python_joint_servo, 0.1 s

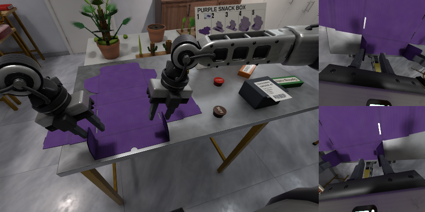R joints 92 46 -97 116 -86 69 -110, 389 -105 93, 1 27 -96, -2 -96 -27, 45. L joints 89 45 -94 115 -87 71 -112, 392 98 93, 0 -27 -96, -2 -96 27, 45. Torso joints 365. Base. Camera 116 -23 438, 66 -20 -73, -28 -96 0
right.servo_j([1.603, 0.809, -1.696, 2.027, -1.504, 1.207, -1.928])
right.gripper.move(0.045)
left.servo_j([1.558, 0.780, -1.644, 2.001, -1.515, 1.241, -1.955])
left.gripper.move(0.045)
torso.move(0.365)
base.move(0.000, 0.000, 0.000)

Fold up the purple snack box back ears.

right.servo_j([1.658, 0.808, -1.683, 1.938, -1.458, 1.322, -2.011])
left.servo_j([1.619, 0.771, -1.634, 1.912, -1.475, 1.359, -2.028])
